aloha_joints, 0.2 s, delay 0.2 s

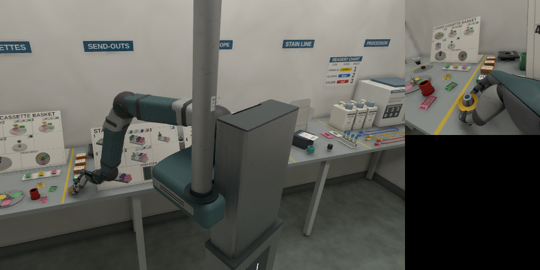R joints -21 83 80 -41 61, 676 278 24, 30 68 -67, 92 -40 0, 27, tips 15 17 124, 15 73 125, 7 44 69. Torso joints 756. Base. Camera -441 553 796, 64 -63 -43, -69 -72 3
[-0.369, 1.456, 1.396, -0.720, 1.072, 0.28, 0.015, 0.017, 0.124, 0.015, 0.073, 0.125, 0.007, 0.044, 0.069, 0.756, 0.000, 0.000, 0.000]

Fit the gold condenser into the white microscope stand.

[-0.369, 1.413, 1.439, -0.720, 1.072, 0.13, 0.016, 0.036, 0.121, 0.017, 0.054, 0.120, 0.007, 0.044, 0.064, 0.756, 0.000, 0.000, 0.000]
